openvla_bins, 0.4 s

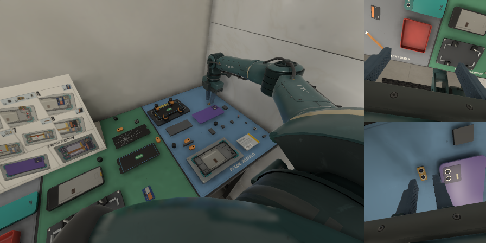R 152 -121 756, 1 71 70, 53 59 -61, 26. L -449 132 166, 0 71 71, 85 -37 37, 110. Base. Head -32 45. Camera 484, 0 -71 -71

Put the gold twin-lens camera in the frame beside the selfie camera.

131 134 143 128 117 117 61 128 128 128 128 128 128 255 128 128 128 128 128
